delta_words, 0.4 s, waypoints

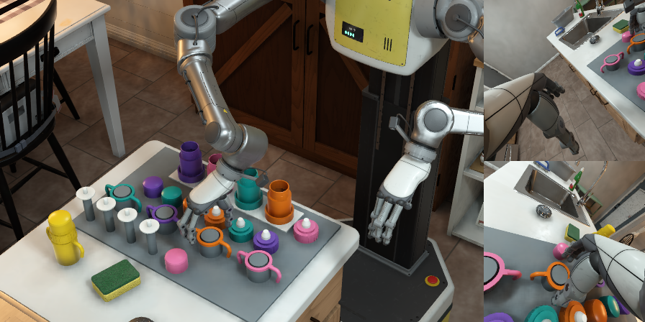R -113 1295 1344, 0 100 0, -90 0 -44, 80, tips 11 2 134, 26 98 136, 6 98 136, -11 43 71. L 280 1183 1253, 0 100 0, 63 0 78, 104, tips 9 10 133, 25 -112 135, 7 -113 135, -11 -113 131. Base. Camera 1366, -2 63 78, 100 3 0

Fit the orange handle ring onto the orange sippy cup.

R down 13 tipaway 0 close 26t502512500i500484500m500486500r500500500 L right 0 B500500500
